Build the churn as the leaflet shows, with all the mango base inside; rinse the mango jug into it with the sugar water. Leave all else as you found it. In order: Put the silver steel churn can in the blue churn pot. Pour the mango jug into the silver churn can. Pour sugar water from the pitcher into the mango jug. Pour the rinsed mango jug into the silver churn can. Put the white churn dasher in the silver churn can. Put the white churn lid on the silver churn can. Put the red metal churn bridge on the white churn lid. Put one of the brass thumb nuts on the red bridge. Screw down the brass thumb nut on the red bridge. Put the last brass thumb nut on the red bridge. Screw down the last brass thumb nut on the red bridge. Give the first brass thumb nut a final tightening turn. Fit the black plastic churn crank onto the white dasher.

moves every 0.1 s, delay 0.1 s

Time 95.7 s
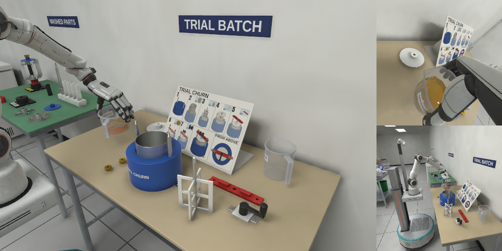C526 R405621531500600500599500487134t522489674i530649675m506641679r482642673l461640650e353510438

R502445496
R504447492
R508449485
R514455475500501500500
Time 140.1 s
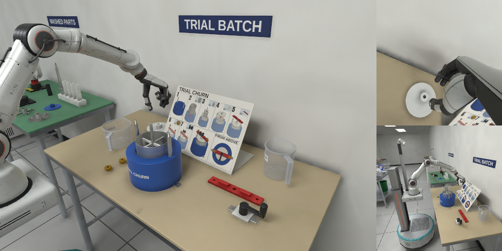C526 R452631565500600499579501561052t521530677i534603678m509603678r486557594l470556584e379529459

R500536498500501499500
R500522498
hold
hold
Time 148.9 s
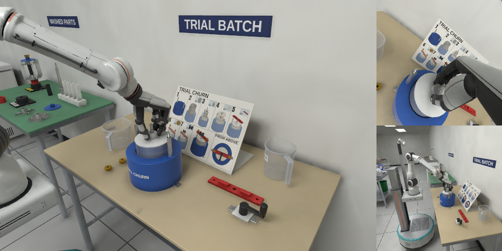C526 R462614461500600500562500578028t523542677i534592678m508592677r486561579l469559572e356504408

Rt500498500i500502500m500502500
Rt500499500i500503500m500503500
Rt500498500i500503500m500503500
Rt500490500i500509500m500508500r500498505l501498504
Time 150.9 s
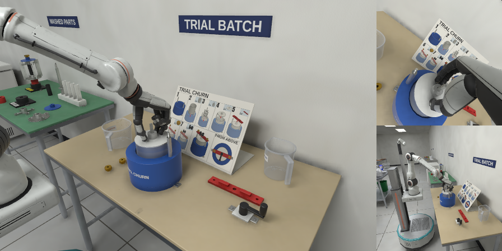C526 R462614461500600500562500578052t522530676i534604678m509603678r486557593l470555584e356504408

R500470500
R499468500
R499468500
R500467500
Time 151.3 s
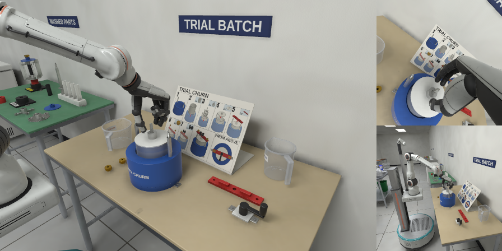C526 R462601461500600500562500578052t522530676i534604678m509603678r486557593l470555584e351504407

R500474500
R500487500
hold
hold
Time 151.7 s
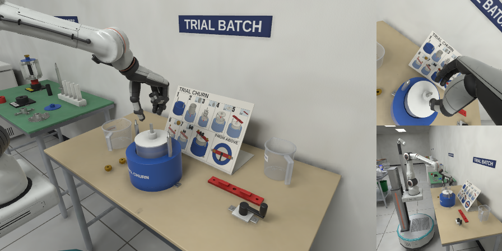C526 R462593461500600500562500578052t522530676i534604678m509603678r486557593l470555584e349504406

hold
hold
hold
Rt500495502i499506502m499494497
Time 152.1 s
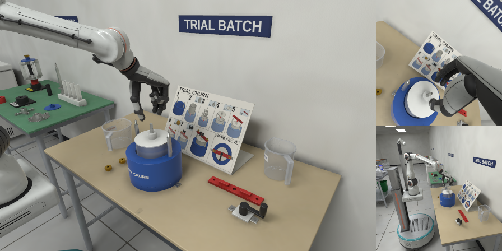C526 R462593462500600500562500578052t522530676i534604678m509603678r486557593l470555584e349504406

Rt500481503i496519503m498476482
Rt500468502i492534501m498460454
Rt500466499i491532498m500467441
Rt500473496i492525495m501484450
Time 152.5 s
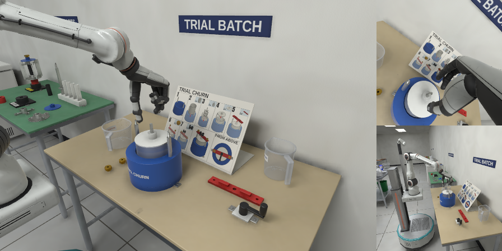C526 R462593462500600500562500578073t521506679i528631681m507569645r486557593l470555584e349504406

Rt500485496m501497478
Rm501499492
Rt500497499m501500496
hold
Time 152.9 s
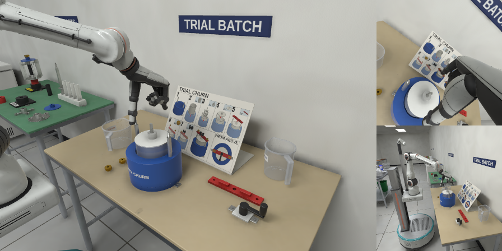C526 R462593462500600500562500578098t521485675i522648676m509561609r486557593l470555584e349504406

Rm500501497
hold
R501500499t500507502i499492502
R514506494t500513502i499486502
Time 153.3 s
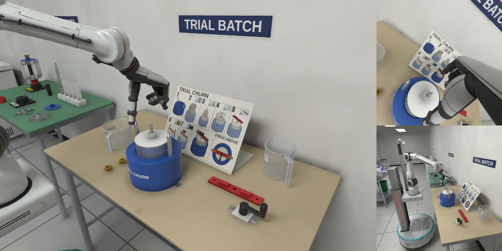C526 R462593461500600500562500578099t521484675i522648676m509562606r486557593l470555584e349504407

R530513489t500517501i500483501
R541518485i500488500
R545519483t500510500i500490500
R545519483t500511500i500488500
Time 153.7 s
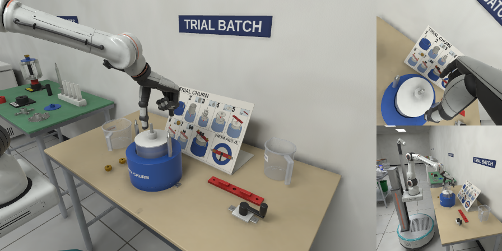C526 R476599456499600500562500578072t522502677i521629678m509562605r486557593l470555584e366506409

R545519484t500514500i500488500
R545519484t500511500i500489500
R545519483t500509499i500488490
R544519484t500509494i500488485
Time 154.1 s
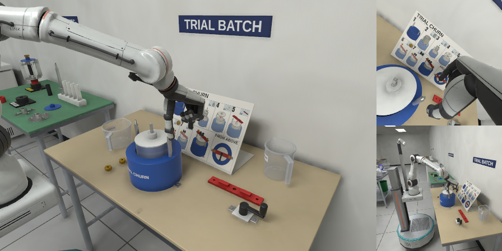C526 R497608449499600500562501578051t522516677i521615678m509562605r486557593l470555584e386513409

R545519483500500498500t500510487i502489480
R545518484t501509484i501497491
R545518483t500503491i501497493
R544519484t501505490
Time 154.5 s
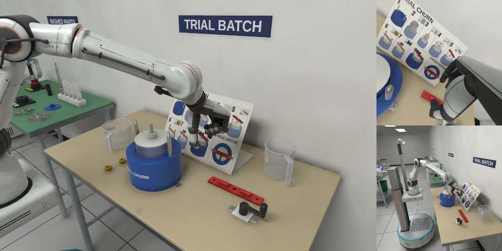C526 R517616442499600500562501579032t523529662i523602659m509562605r486557593l470555584e404525408

R544521484500500498500t501505493i501497497
R538527486t503503495i500500499
R530534489
R519540493t501500500
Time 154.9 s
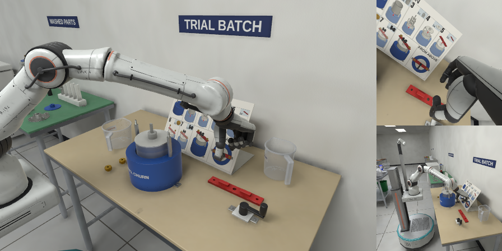C526 R535628435499600500561501579027t524533655i523600656m509562605r486557593l470555584e420543405

R508541497t499500499
R501540500
R499537501t499500500i500500501
R499525501
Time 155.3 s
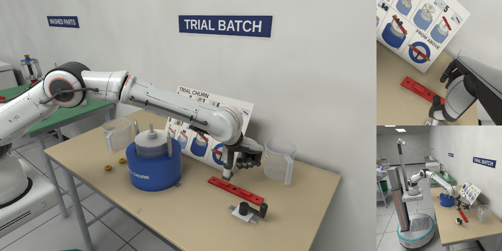C526 R539646434499600500561500579027t524533654i523601656m509562605r486557593l470556584e425551405

R499508500
R499498500
hold
hold
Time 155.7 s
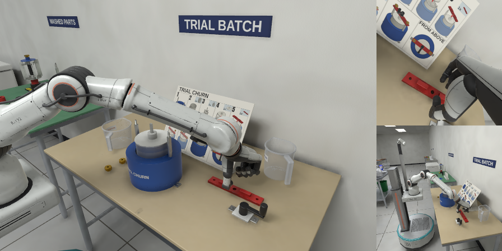C526 R539651434500600500562500579027t524533655i523601657m509562605r486557593l470555584e425552405

hold
hold
R498498501500499500500
hold
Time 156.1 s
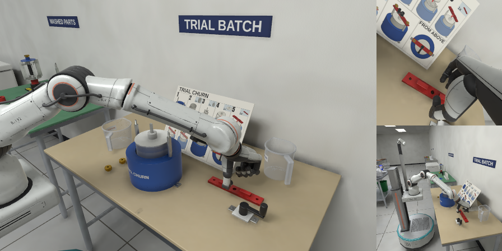C526 R539651434500600500561500579027t524533655i523601657m509562605r486557593l470555584e425552405

R499498500500500500500
hold
hold
R499515500
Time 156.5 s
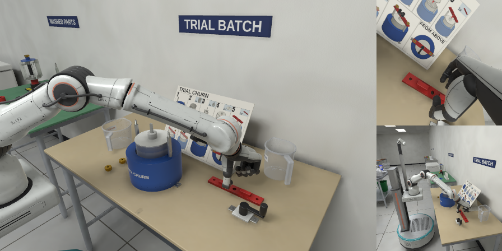C526 R539651434500600500561500579027t524533655i523601657m509562605r486557593l470555584e425552405

R500531500
R500535501
R500524500
R499511500
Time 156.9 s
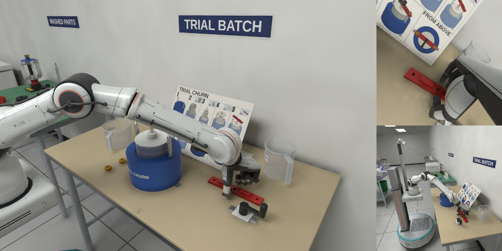C526 R539663434500600500561500579027t524533655i523601657m509562605r486557593l470556584e428558405

hold
hold
R498501499
R498500499
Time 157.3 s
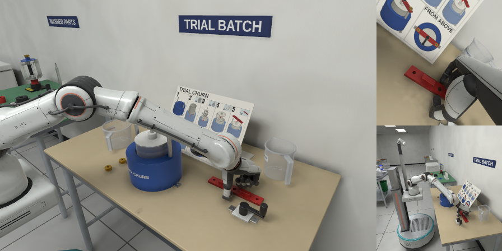C526 R540663435500600500561499579027t524533655i524600656m509562605r486557593l470555584e428558405

R498499499
hold
hold
Rt500505500i500498501
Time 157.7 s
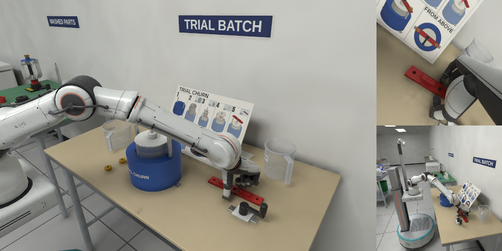C526 R540663434500600500561500579027t524533655i524600656m509562605r486557593l470555584e428558405

Rt500507500i500495501
Ri500495500
Ri501495500
Rt500497500i501495500
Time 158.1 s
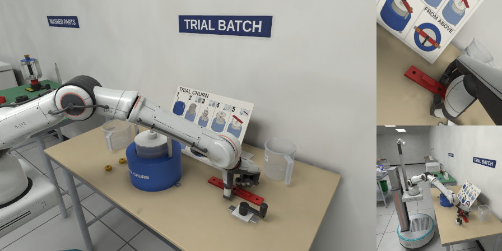C526 R540663434500600500561500579019t524538655i524596656m509562605r486557593l470555584e428558405

Ri501495500
Rt500498500i499500500
Rt501507498i501495498m500500498r500500498l500500498
Rt501515495i502488495m500499495r500500496l501500496
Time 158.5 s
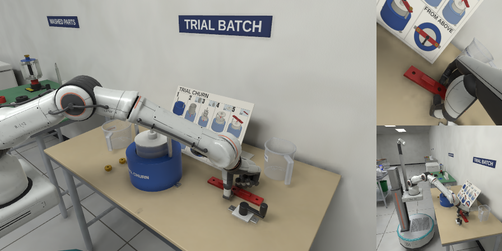C526 R539663434500600500561500579020t524536655i524592656m509562605r486557593l470555584e428558405

Rt502521492i503482492r500500496
Rt502519493m500500495r500500496l501501496
Ri503483492m500500495r500500496l501501496
Rr500500496
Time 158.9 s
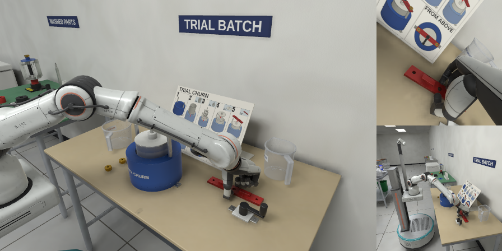C526 R539664434500600500561500579015t524540654i525591655m509561599r486557588l470556580e428558405

Ri503482492m500500496r500501496l500501497
Rm500500496r500501496l500501497
hold
Rm500500496r499501497l500501497
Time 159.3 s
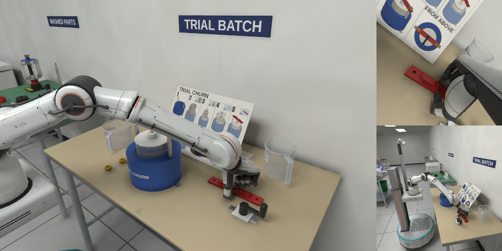C526 R539663434500600500561500579015t524540654i525591656m509561594r487557583l470557575e428558405

R499498500
R499494500m500501497r499502498l500501498
R499487500
R499479500m500502499r500502498l500501499
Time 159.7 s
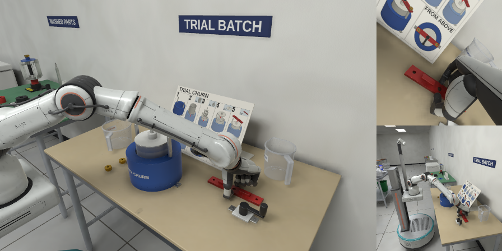C526 R539662434500600500561500579015t524540655i525591656m509562590r486559581l469559573e428557405

R499473500
R499461500
R499451500
R498446500
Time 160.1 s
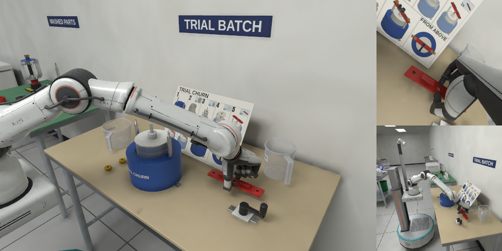C526 R539649434501600500561500579016t524540655i525591656m509564590r486560580l469559572e424550405

R496447501
R490449503
R482451506
R472457509
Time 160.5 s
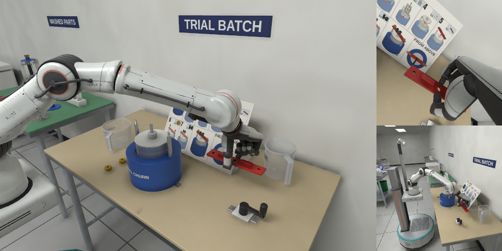C526 R536627435501600500561499579016t524540655i525591656m509564590r486560580l469559572e417539406

R464465512
R457474514
R453480516
R452484517
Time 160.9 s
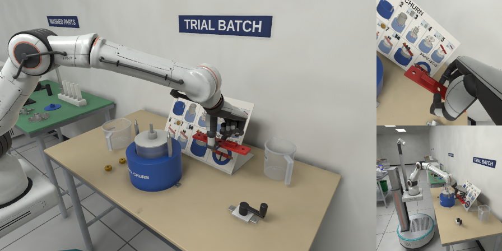C526 R520613441501600500561499579016t524540655i525591656m509564590r486560580l469559572e401522408

R452485517
R452485517
R451485516
R452486516500501501500
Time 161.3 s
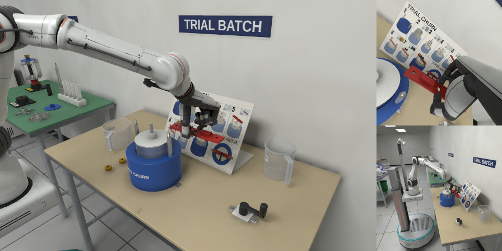C526 R499607448501600500561499579016t524540655i525591656m509564590r486560580l469559572e382511409

R452486517
R451485517
R452485516
R452485516
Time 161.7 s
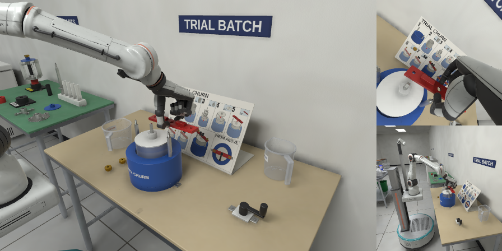C526 R478601456502600500562499578016t524540655i525591656m509564590r486560580l469559572e361505409

R456489515
R469502511
R485515505
R495514502
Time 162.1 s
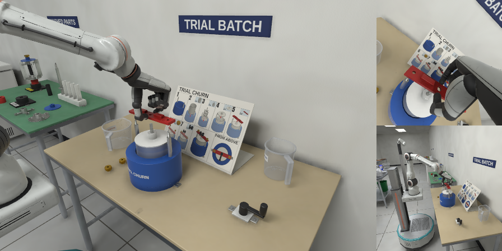C526 R462600461502600500562499578016t525540655i525591656m509564590r486560579l469559572e350504407

hold
R500498499500500501500
hold
hold
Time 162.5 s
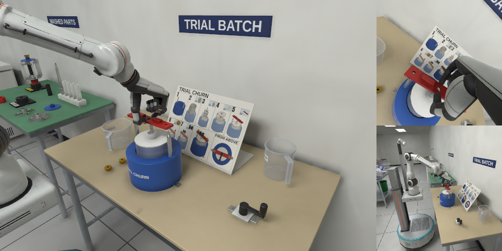C526 R462602462500600500562500578016t525540655i525591656m509564590r486560579l469559572e351504407

R499499500
hold
R501500500
R503501500501499500500
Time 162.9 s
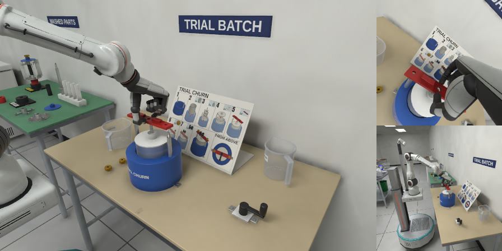C526 R462602462500600500562500578016t525540655i525591656m509564590r486560579l469559572e351504407

R503503499
R502505499501499500500
R500506500
R499506500
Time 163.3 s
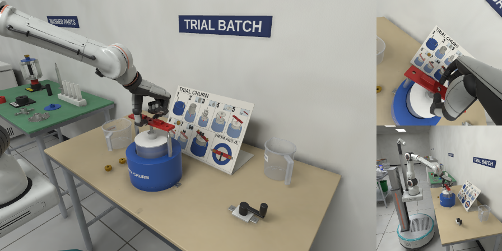C526 R463605462500600501561499579016t525540655i525591656m509564590r486560579l469559572e354504408

R499505501
R499505501
R499507500
R500508500
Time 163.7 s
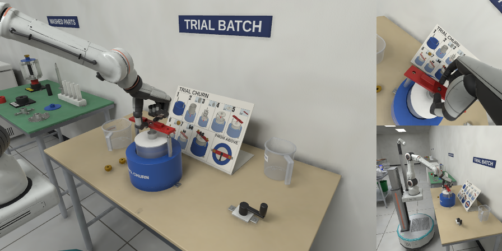C526 R463608462500600501561499579016t525540655i525591656m509564590r486560579l469559572e355504408

R500508500
R499508500t500518492m500501499r499501500
R499506499
hold
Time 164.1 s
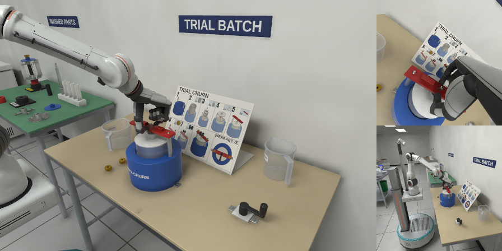C526 R463612462500600501561499579016t524540655i525591656m509564589r486560580l469559572e357504408

hold
hold
hold
hold
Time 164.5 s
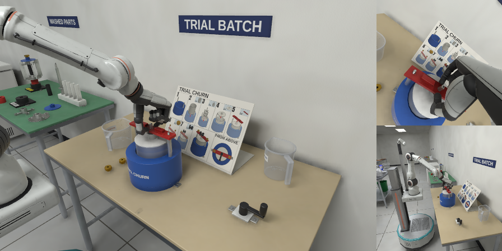C526 R463612462500600501561499579016t524540655i525591656m509565589r485561580l469559572e357504408

R500500499
hold
hold
R500500500t501514495i503486494
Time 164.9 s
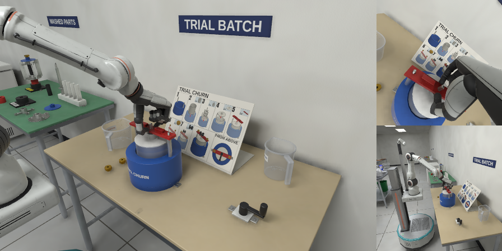C526 R463612462500600501561499579016t524540654i525591656m509565589r485561580l469559572e357504408

Rt500505498i501495498
Rt500499500i500501500
hold
Rt500498500i500502500
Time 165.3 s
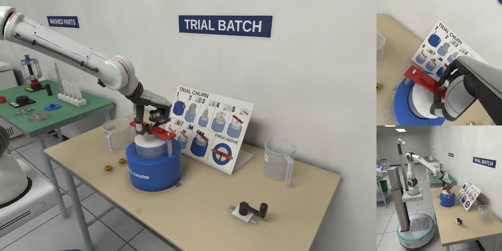C526 R463612462500600501561499579018t524539655i525592656m509565589r485561580l469559572e357504408

Rt499498500i499502500
Rt499494500i499507500m500499503r500499502l500499502
Rt499493501i499507500m500499508r500498506
Rt500496500m500499508r500498505l501497507
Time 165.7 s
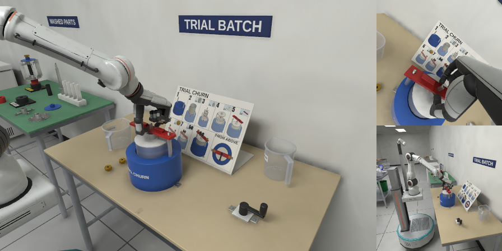C526 R463612462500600501561499579025t523534655i524597656m509564590r485560581l468559573e357504408

Rt500499500m500500509r500498509l502496506
Rt500501499m500499508l501498507
Rm500499507r500499506l501499505
Rt500501500m500499505l500501504
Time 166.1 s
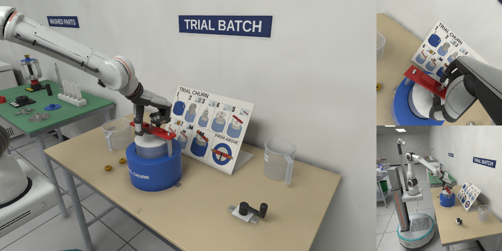C526 R463612462500600501561499579028t523532655i523600656m509563602r486557590l469555581e357504408

Rr500500503l501500503
hold
R499497499t500503500i500497500
R499481499t500504500i500498500
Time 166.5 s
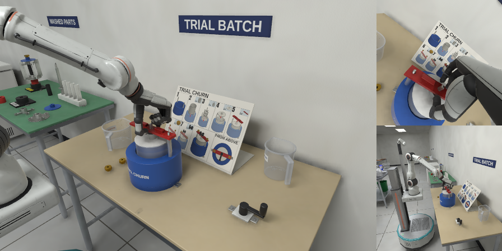C526 R463612462500600501561499579027t523533655i523600656m509562605r486557594l470555585e357504408

R499464500500501500500t501506499i501496499m500500497r500500497l500501497
R495463503500506500500t500501500i500499500m499500500r501500500l501500500
R490474505500511500500t500502499i500497499m500500498r500500499l500500499
R486487507500515500500t500498501i500500501m500500502r500500502l500500502
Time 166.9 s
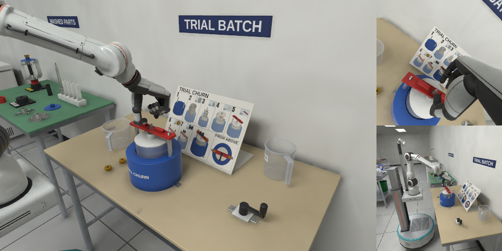C526 R462600463500600501566499575021t524537654i524597656m508562604r486557593l470556584e348504406

R484497507499517500500t500499500l500500501
R484501507499517500500
R485501508500517500500
R485501508500517500500
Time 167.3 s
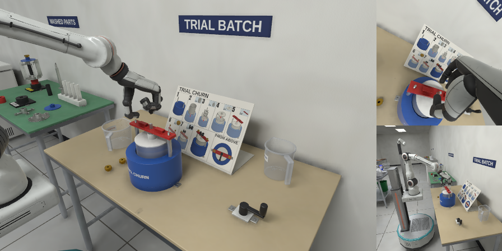C526 R455598466500600501583499556022t523536654i524597657m509562605r486557594l470555585e339504402

R485501507500517500500
R485500507499516500500
R485501508499517500500
R485501508500518500500
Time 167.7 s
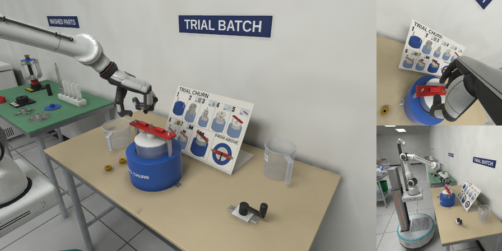C526 R448599469500600501594499533022t523536654i524597657m509562605r486557594l470555585e336505398

R484501508500518500500
R484501507499518501500
R484501508499518501500
R485501508500518500500
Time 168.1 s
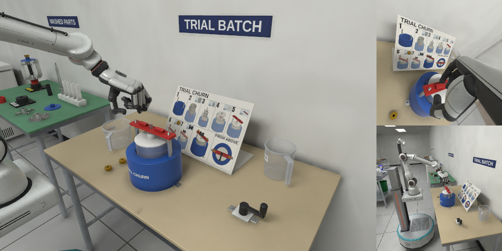C526 R441599473501600501600499506022t523536654i524597657m509562605r486557594l470555585e337505397

R485502508500518500500
R484502507499518501500
R484502508499518502500
R483502508500519501500
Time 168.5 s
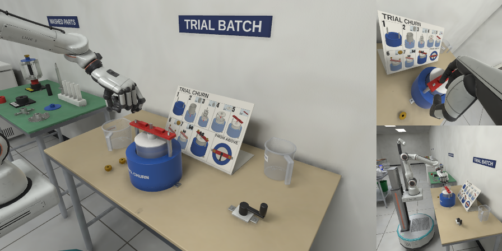C526 R434600476502600501598498478022t523536654i524597657m509562605r486557594l470555585e342504400

R484502508500519501500
R484503507499518502500
R485505507499518502500
R486510506500518502500
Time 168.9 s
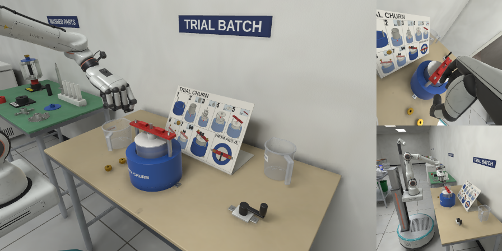C526 R427600480502600501588499452022t523536654i524597657m509562605r486557594l470555585e347504407

R487516505500518502500
R489522505500519502500
R491527504500519501500
R493534502499518501500
